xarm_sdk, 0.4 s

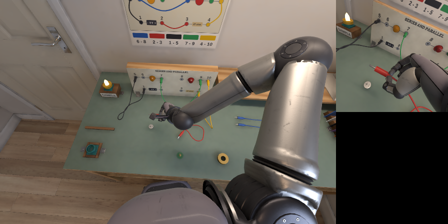R 425 -19 120, 6 48 -88, 96 -26 -7, 0, tips 15 29 91, 16 43 92, 5 38 53, -9 36 48. Base. Head -8 60. Camera 117 -11 681, 50 -7 -87, -14 -99 0
arm.set_servo_cartesian([424.8, -18.8, 119.8, -175.2, -28.5, 72.6])
arm.set_gripper_position(0)
arm.move_thumb(14.7, 29.1, 90.5)
arm.move_index(15.9, 42.8, 91.5)
arm.move_middle(5.3, 37.9, 53.3)
arm.move_ring(-8.6, 36.3, 47.5)
base.move(0.0, 0.0, 0.0)
head.move(-8.3, 59.9)

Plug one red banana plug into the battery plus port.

arm.set_servo_cartesian([488.8, 2.8, 181.3, -168.3, -26.7, 51.0])
arm.move_thumb(15.5, 36.0, 87.5)
arm.move_index(17.9, 36.2, 87.6)
arm.move_middle(5.3, 38.0, 53.3)
arm.move_ring(-8.5, 36.4, 47.4)
head.move(-8.4, 59.9)
